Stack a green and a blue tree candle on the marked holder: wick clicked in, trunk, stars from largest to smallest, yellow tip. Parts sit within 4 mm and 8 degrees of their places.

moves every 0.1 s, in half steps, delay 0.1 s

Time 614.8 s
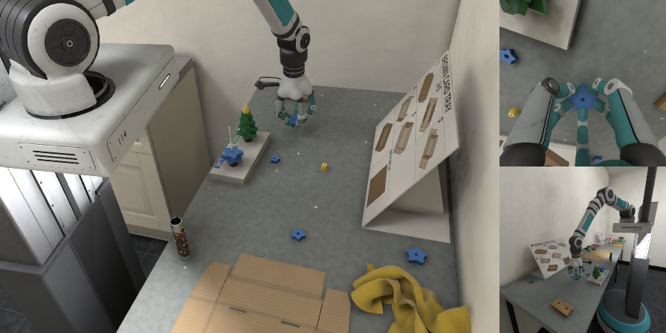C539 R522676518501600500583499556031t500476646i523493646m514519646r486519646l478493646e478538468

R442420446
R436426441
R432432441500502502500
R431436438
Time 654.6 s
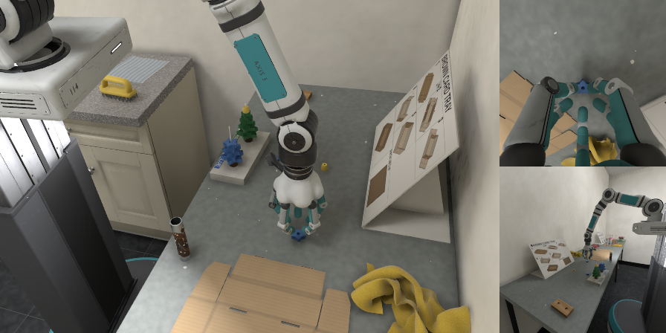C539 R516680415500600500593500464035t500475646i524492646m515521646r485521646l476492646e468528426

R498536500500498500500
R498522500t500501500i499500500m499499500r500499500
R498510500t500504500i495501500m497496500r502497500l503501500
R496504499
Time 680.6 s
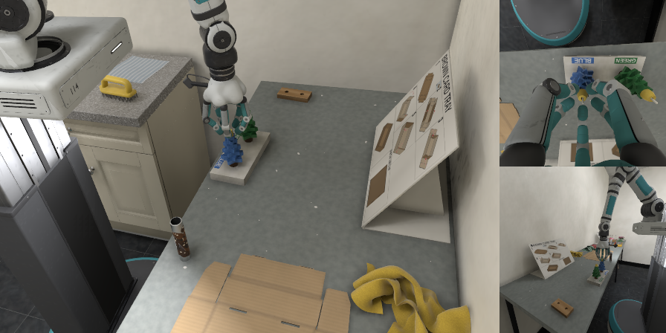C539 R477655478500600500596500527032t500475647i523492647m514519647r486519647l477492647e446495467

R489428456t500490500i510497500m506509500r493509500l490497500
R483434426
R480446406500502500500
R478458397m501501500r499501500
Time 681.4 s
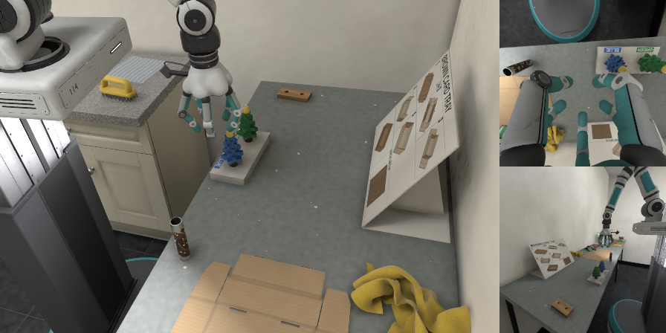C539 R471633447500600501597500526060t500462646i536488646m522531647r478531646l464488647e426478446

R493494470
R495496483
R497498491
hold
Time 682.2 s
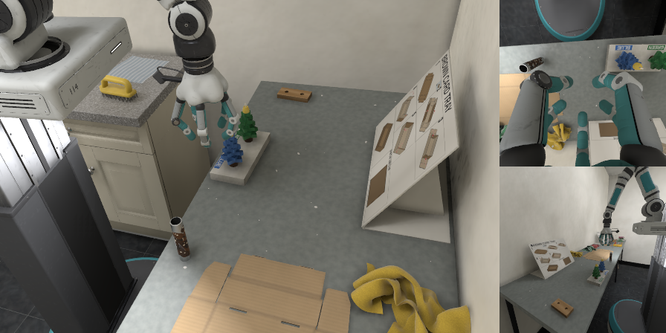C539 R470632441500600500597500526060t500462646i536488646m522531647r478531646l464488647e425478444

hold
hold
hold
hold
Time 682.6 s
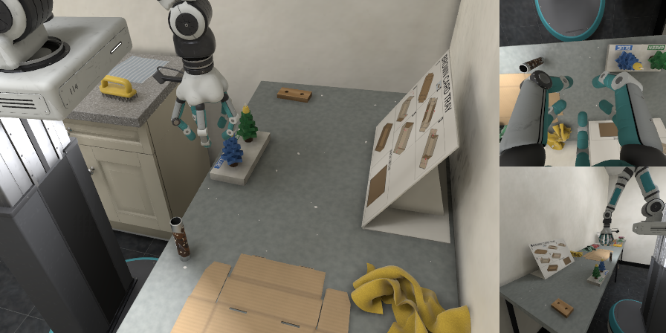C539 R470632441500600500597500526060t500462646i536488646m522531647r478531646l464488647e425478444

done
